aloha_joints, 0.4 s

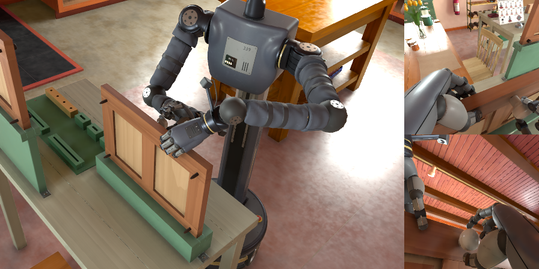R joints 36 11 -68 102 -87 -89 92, 553 -39 368, 97 -24 -2, -4 -26 96, 26, tips 6 19 124, 23 74 125, 6 45 69, -10 42 62, -22 41 56. L joints 92 36 -82 84 100 -51 37, 618 33 381, -21 -54 -81, -93 36 0, 19, tips 15 -30 124, 22 -65 125, 4 -63 125, -12 -62 121, -28 -61 110. Torso joints 836. Base. Camera 1399 510 1194, -69 -33 -65, -51 86 10
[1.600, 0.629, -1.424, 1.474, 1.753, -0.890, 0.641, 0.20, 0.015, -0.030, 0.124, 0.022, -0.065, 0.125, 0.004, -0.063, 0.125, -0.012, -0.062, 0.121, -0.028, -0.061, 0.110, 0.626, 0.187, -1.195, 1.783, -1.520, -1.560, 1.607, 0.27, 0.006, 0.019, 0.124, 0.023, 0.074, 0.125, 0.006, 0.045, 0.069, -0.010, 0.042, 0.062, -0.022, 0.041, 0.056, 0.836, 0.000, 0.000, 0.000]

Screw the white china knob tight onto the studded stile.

[1.600, 0.629, -1.423, 1.474, 1.754, -0.891, 0.639, 0.05, 0.015, -0.049, 0.118, 0.021, -0.051, 0.121, 0.005, -0.057, 0.123, -0.012, -0.061, 0.120, -0.028, -0.061, 0.110, 0.626, 0.187, -1.194, 1.783, -1.520, -1.560, 1.607, 0.00, 0.003, 0.038, 0.123, 0.028, 0.055, 0.122, 0.006, 0.045, 0.069, -0.010, 0.042, 0.062, -0.021, 0.041, 0.056, 0.836, 0.000, 0.000, 0.000]
